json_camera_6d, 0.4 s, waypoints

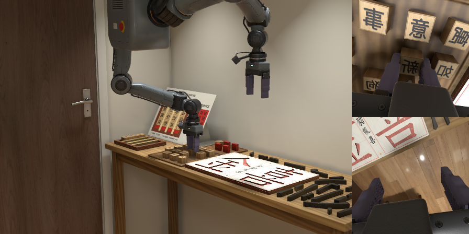R 311 -91 2074, 2 98 19, 41 17 -90, 94. L 83 155 2622, 1 98 19, 64 14 -76, 33. Base. Camera 692, -2 -98 -19
{"right": {"position": [0.311, -0.091, 2.074], "rotation": [0.912, -0.093, 0.399, 0.409, 0.167, -0.897], "gripper": 0.094}, "left": {"position": [0.083, 0.155, 2.622], "rotation": [0.772, -0.132, 0.621, 0.635, 0.137, -0.760], "gripper": 0.033}, "base": [0.000, 0.000, 0.000]}

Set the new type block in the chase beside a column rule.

{"right": {"position": [0.311, -0.090, 2.074], "rotation": [0.912, -0.092, 0.399, 0.409, 0.166, -0.897], "gripper": 0.094}, "left": {"position": [0.054, 0.113, 2.652], "rotation": [0.772, -0.132, 0.621, 0.635, 0.136, -0.761], "gripper": 0.000}, "base": [0.000, 0.000, -0.001]}
